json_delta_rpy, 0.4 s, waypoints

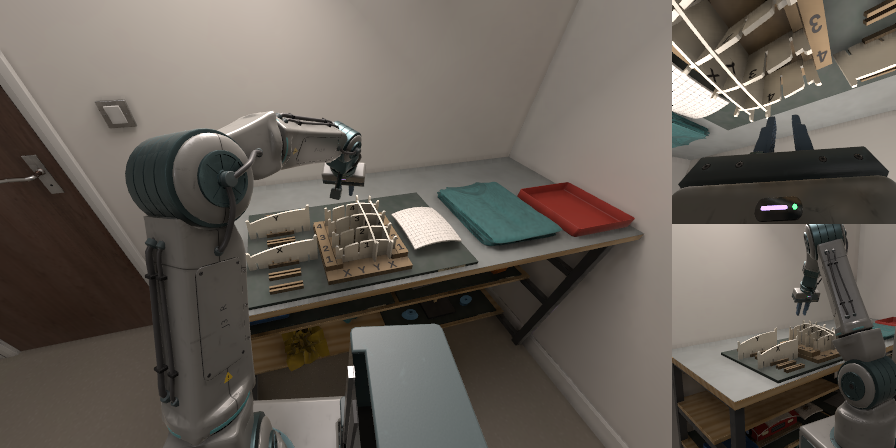R -138 -592 182, -9 -49 -86, 98 -19 0, 22. Base. Head -93 39. Camera -80 64 592, -4 -77 -63, -100 5 0

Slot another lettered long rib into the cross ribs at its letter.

{"arm": {"position": {"x": 60.3, "y": -6.2, "z": 7.0}, "rotation": {"roll": -0.1, "pitch": 0.2, "yaw": -25.4}}}
